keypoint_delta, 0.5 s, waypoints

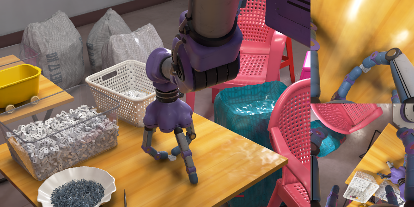R 281 408 1307, 0 100 0, -89 0 -46, 195, tips 0 -110 179, 109 0 179, 0 109 179, -109 0 179. L 0 755 1147, 0 100 0, 91 0 42, 11, tips 0 15 163, 134 0 167, 0 -16 163, -135 0 166. Camera 759, -2 46 89, 100 5 0

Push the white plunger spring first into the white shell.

R500500500 L502502495496500499504500503t500500499i504500496m500502499r500500500
